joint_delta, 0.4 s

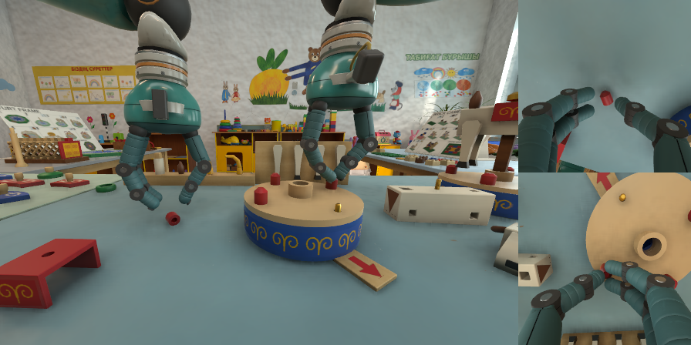R joints 127 57 -79 114 101 -87 -10, 452 -69 75, 0 0 -100, -8 100 0, 0, tips 0 -9 143, 12 8 146, -12 7 145. L joints 135 74 -98 127 -78 76 13, 414 165 42, -4 3 -100, 42 -91 -4, 23, tips 0 20 146, 12 -19 146, -12 -19 147. Torso joints 298. Base. Head 6 12. Camera 178 10 128, 97 11 -21, 11 -99 0

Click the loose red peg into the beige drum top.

R487497495501486508500500t500501500i500498500m500499500 L500499500498501500498501t500499500i500500501m500499500 B500500500
